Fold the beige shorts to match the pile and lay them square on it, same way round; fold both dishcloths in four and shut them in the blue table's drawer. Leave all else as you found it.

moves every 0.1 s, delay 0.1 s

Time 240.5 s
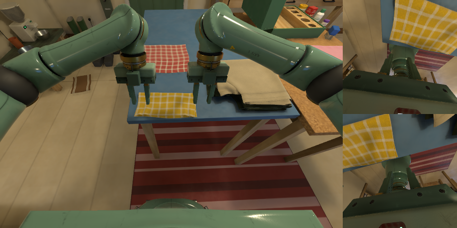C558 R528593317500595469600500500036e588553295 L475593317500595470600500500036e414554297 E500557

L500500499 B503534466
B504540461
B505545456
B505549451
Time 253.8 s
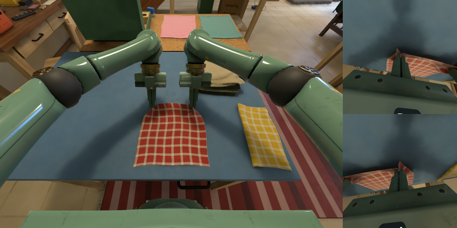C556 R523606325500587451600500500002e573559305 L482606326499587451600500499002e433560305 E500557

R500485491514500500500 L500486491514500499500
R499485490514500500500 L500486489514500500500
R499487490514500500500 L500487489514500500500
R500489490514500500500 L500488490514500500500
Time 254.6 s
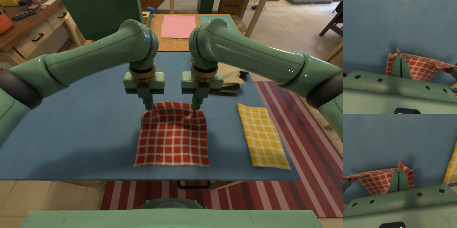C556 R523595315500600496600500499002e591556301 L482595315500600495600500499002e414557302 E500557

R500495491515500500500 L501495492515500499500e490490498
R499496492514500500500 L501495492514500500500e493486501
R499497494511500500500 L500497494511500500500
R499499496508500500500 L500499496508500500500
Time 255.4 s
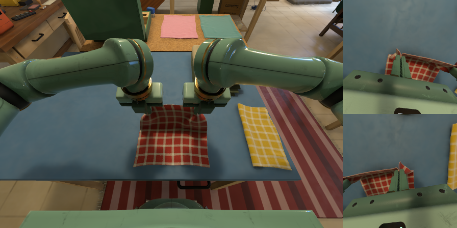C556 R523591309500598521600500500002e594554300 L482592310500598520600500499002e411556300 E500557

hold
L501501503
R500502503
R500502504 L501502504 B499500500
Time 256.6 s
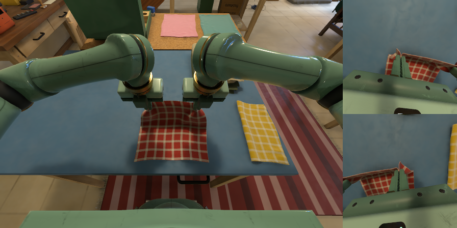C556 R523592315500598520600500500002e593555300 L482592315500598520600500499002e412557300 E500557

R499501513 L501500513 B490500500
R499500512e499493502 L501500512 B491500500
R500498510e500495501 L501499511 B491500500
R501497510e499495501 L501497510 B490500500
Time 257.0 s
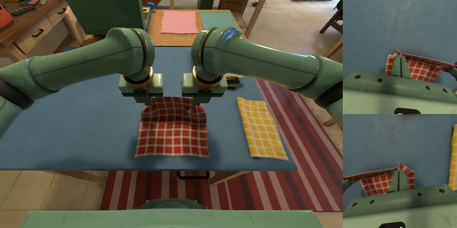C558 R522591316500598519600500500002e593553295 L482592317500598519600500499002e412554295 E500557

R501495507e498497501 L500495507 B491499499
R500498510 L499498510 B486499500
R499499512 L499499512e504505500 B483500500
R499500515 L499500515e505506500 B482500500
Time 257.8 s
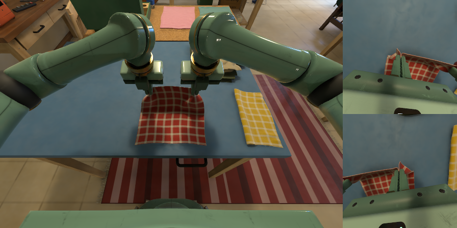C558 R522590328500598520600500500002e589553296 L481590329500598520600500499002e415556295 E500557

R499500517 L499500517 B483499500
R500499517501500500500 L500499516 B483499500
R500499516 L500499516 B483500500
R499500516e492505501 L499500516 B483500500
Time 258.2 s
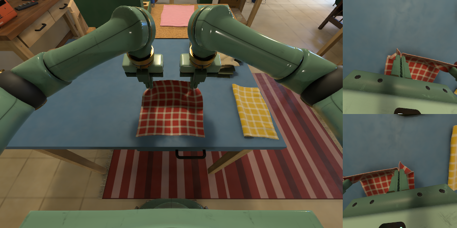C558 R522590336500598520600500500002e586554297 L481590336500598520600500499002e417556296 E500557

R499500516e491505501 L499500516 B483499500
R500499516e492503502 L500499516 B484499500
R500499515 L500499515 B484500500
R499499515 L499499516 B485500500
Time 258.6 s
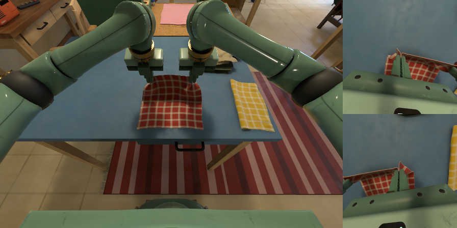C558 R521590343500598520600500500002e582555297 L481590343500598520600500499002e421557296 E500557

R499498514 L499498515e509503501 B485499500
R500499515 L499499514 B485499500
R500500513 L500499513 B486500500
R499499513 L499500513 B487500500
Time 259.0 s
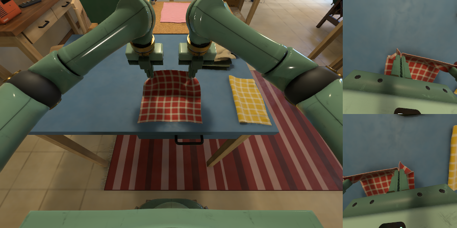C558 R521590349500598520600500500002e578555299 L480590350500598520600500499002e425557298 E500557

R499499512 L499500512 B487500500
R500499511 L500499511 B488499500
R500499510 L500498510 B489499500
R500499510 L500499510 B490500500
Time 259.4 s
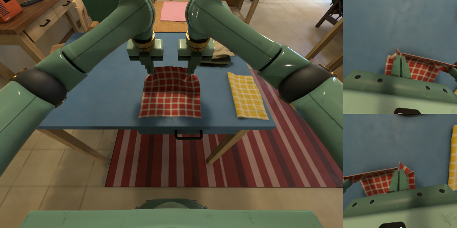C558 R521590354500598520600500500002e576555300 L480590355500598520600500499002e427557299 E500557

R500499509 L499500509 B491500500
R499499508 L499499508 B492500500
R500500507 L500499507 B492500500
R500500506 L500499506 B493500500
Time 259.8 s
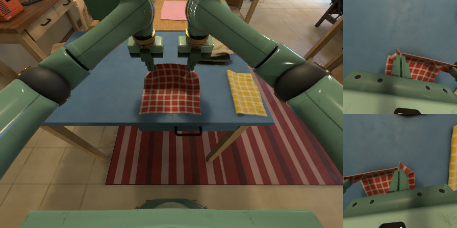C558 R521590358500598520600500500002e572554300 L480590359500598520600500499002e430556299 E500557

R500499504 L500499504 B495500500
R500499503 L500500503 B496500500
R500500503 L500500503 B497500500
hold
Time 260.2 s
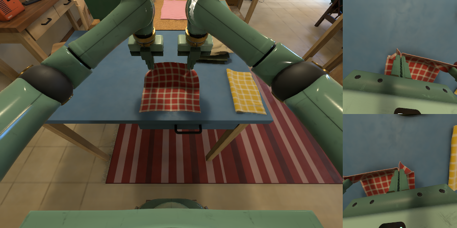C558 R521590360500598520600500500002e571554300 L480590361500598520600500499002e432556299 E500557

R500499500 B499500500
L500500500
hold
hold
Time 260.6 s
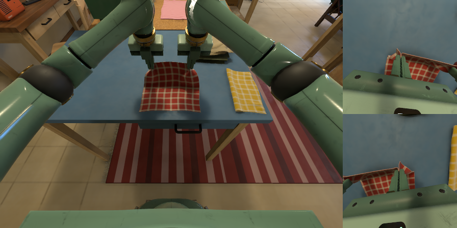C558 R521590360500598521600500500002e571554300 L480590361500598520600500499002e432555299 E500557

hold
R500499497503500500500 L500499497503500500500
R500498494506500500500 L500498493506500500500
R500498490509500500500 L500498490510500500500
R500499489512500500500 L500497488512500500500
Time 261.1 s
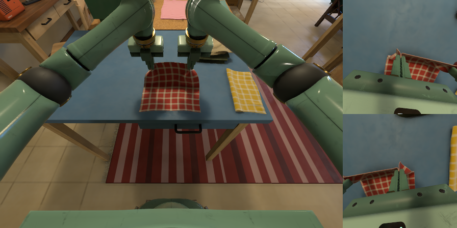C558 R521590359500596527600500500002e575556299 L480590359500596527600500499002e427558298 E500557

R500499488513500500500 L500498487513500500500
R500499488513500500500 L500499487513500500500
R500500489513500500500 L500499488513500500500
R500500489513500500500 L500499488514500500500
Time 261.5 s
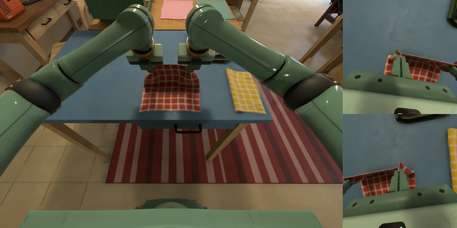C558 R521589354500589546600500499002e583561296 L480590354500589546600500499002e419563294 E500557

R500500488513500500500 L500500488514500500500
R500499489514500500500 L500500489513500500500
R500500489514500500500 L500500489513500500500
R500501489513500500500 L500501489514500500500
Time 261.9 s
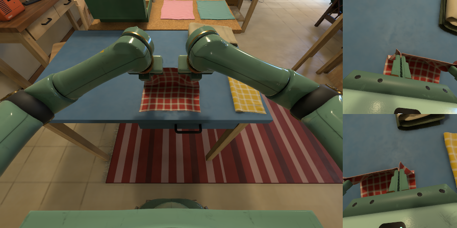C558 R521589349500577564600500500002e588566292 L480590349500577563600500499002e414569290 E500557

R500503490513500500500 L500502489514500500500
R500504490514500500500 L500504489513500500500
R500505489514501499500 L500505489513500499500
R500506489514501499500 L500506489514500499500
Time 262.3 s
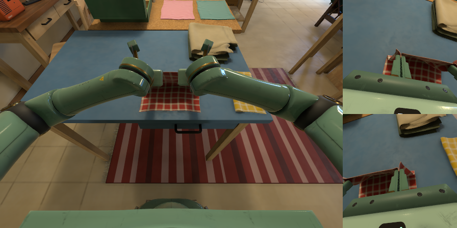C558 R521591345500563578600500500002e590572288 L480591345500563578600500499002e411574285 E500557

R500507490514500500500 L500507490514500500500
R500508491513500500500 L500507491514500500500
R500507491513500500500 L500506491514500500500
R500507490514500500500 L500507490514500500500e496508492
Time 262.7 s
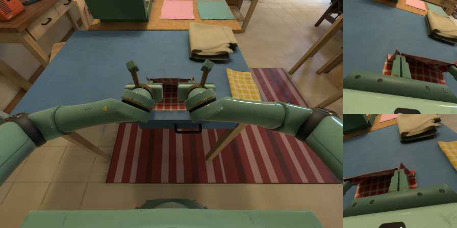C558 R521594340501545589600500499002e592578284 L480594340501545589600500499002e409580280 E500557

R500508489514500500500 L500508489513500500500e497508492
R500509488514500500500 L500509488513500500500e498510490
R500509488514500500500 L499509488514500500500e499510490
R500509489514500500500 L499509489514500500500e500510491
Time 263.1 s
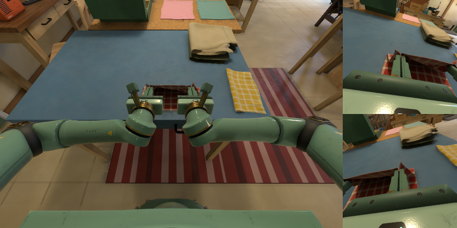C558 R521598335501525597600500499002e592582280 L480598336501526597600500499002e408584276 E500557

R500508491514500500500 L500508490514500499500e502509493
R500507491514500500500 L500507491514500499500
R501506491513500500500 L500505491514500500500
R501504492513500500500e496506496 L500504491513500500500
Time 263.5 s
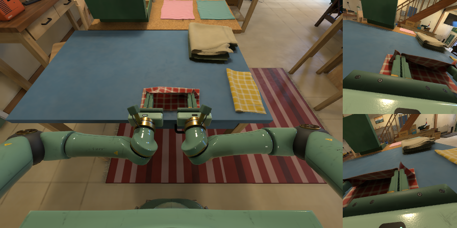C558 R521602331501504600600500499002e591587276 L480601331501504600600500499002e408588273 E500557

R500502494511500500500e495504498 L500503494511500500500
R499501497508500500500 L500502497508500500500
hold
hold
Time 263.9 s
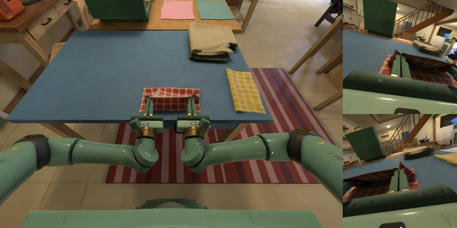C558 R520603329501490599600500500002e590588276 L480603329501490599600500499002e410590272 E500557

L500499499
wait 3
L500499499
R501498499 L500498498
L500498497
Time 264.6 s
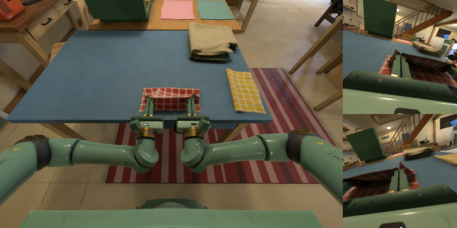C558 R520603329501490599600500499002e590588276 L480603329501490599600500499002e410590271 E500557

R500498500
hold
L500499500
R500500499500500500534 L500499500500500500534
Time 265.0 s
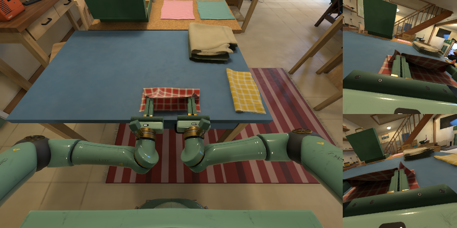C558 R521602329501490599600500499002e590588276 L480602328501490599600500499002e410590271 E500557

hold
hold
hold
hold
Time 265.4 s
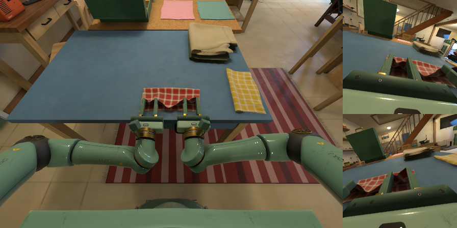C558 R521602329501490599600500499036e590588276 L480602329501490599600500499036e409590271 E500557

hold
R501499496 L499500495
R502499491499500500500 L499499490499500500500
R503499486497500500500 L497499486497500500500
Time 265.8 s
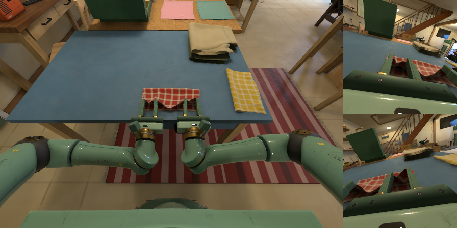C558 R521602327501491600600500499036e591589275 L480602327501491600600500499036e409591270 E500557

R503499483496500500500 L495499483496500500500e494502494
R503498483494500500500 L494498483494500500500e493500495
R504498485491500500500 L494496485491500500500
R504497487489500500500 L493494488489500500500
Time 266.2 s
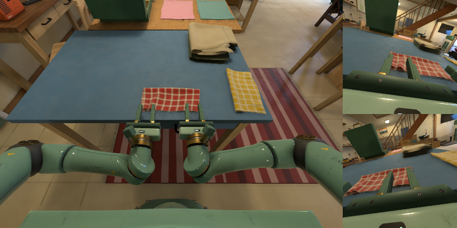C558 R522602321500499600600500500036e593590272 L478602320501499600600500499036e406591268 E500557

R503497488488500500500e505500496 L492493490488500500500
R502498491490500500500e503500498 L493493492489499500500
R501498494493500500500e501501498 L495494495492499500500
R501499497496500500500 L497497498
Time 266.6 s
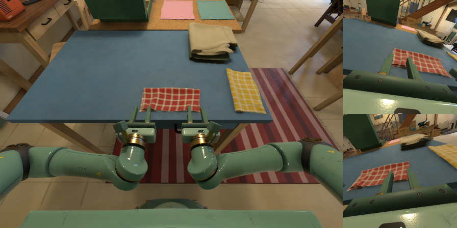C558 R524601316500516599600500500036e595590270 L475599316501517599600500499036e402590265 E500557

hold
hold
hold
R499500497499499497496 L499498500497500500514
R499501495497497494500 L499497502494500500500
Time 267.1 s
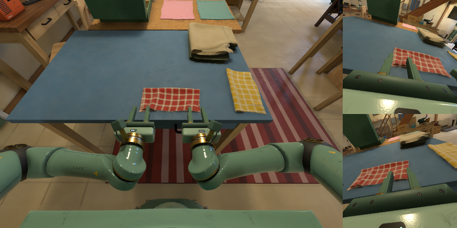C558 R524601316500517598600499500036e595590270 L474599316501518598600500500036e401590265 E500557

R499502493496494490500 L498495503491500501500
R499504492496493487500 L497494504488500501500
R499505491495492486500 L497494505487500500500e500496505
R499505491495492486500 L498493505487500500500e502496506
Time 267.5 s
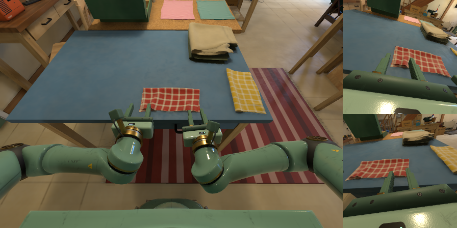C558 R523602313495524597598483509032e598587271 L473597318500533594600500500050e401589266 E500557

R499506492495492486500 L499493505487500500500e505499506
R499506492495492487500 L499494505487500500500
R498507492495492487500e501492507 L499495506487500500500
R498507492495493486500e499492508 L499495506487500500500
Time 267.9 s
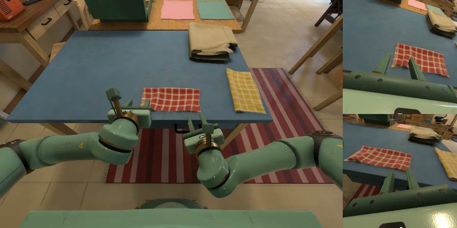C558 R523605309489533594590464523032e599584274 L473594320501551586600500499050e404589269 E500557

R498506492494493486500 L500495506487500501500
R498507492494492486500 L501495506487500501500
R499508492495492486500 L501495506487500500500
R499508492495492486500 L500495506486500500500e514496513
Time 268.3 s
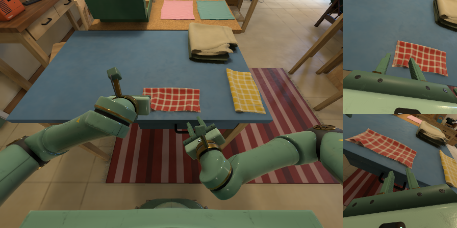C558 R522609306486543589577448537032e599581276 L472592323500568574600500499050e410589273 E500557

R498508492495492487500 L501495507486500500500e508486519
R498509493495492487500 L502496507487500500500e501476523
R499509495495493486500 L502496506487500501500e496470523
R499510495495493486500 L501496506486500501500e495467522
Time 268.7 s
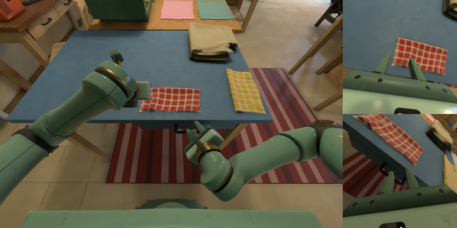C558 R521612303486553584560437550032e597580279 L473590326501581558600500499050e411580282 E500557

R498510496495492486500 L501496506486500500500e495468519
R499510498494492486500 L501497506486500500500e497471516
R499511499494492486500 L501497507485499500500
R499512499495492486500e492492510 L502497507485499500500
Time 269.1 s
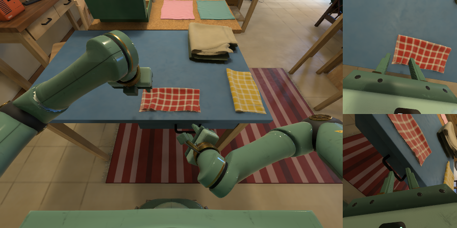C558 R521617302489562578538431561032e595577282 L474589329500592540600501499050e411567289 E500557

R499514500495493486500e491492510 L503497507485500500500e507479512
R499514501495493487500 L503497507485500500500e506476512
R499514501495492487500 L503497507485499499500
R500513502495492487500 L503498507485499499500
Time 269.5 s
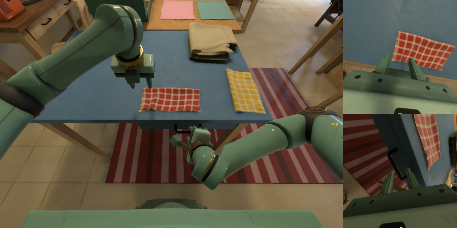C558 R520623302494570572516430569032e591575286 L475588333500599517600500500050e414558294 E500557

R500511502495494489500 L502498506488500500500
R500508502497496492500 L502498504492500500500
R500504501498498496500 L501499501496500500500
L501499500499500500500
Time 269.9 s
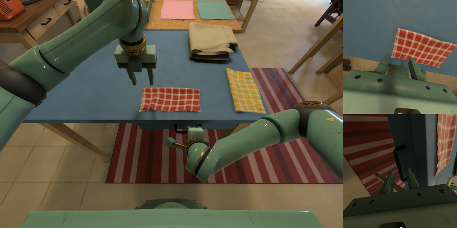C558 R520628303499574567499433574032e588573288 L476587335500600500600500501050e418554297 E500557

R500499499500500500500
hold
R500500500
R500502502
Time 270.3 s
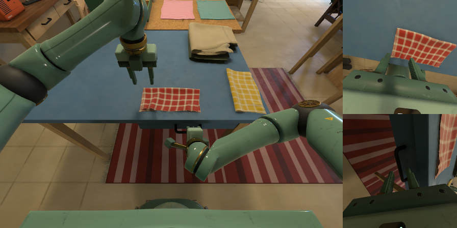C558 R520628303499574567499433574032e588573288 L476587335500600500600500501050e418554297 E500557

R500505504
R500508507
R500510509
R500511510e498495503
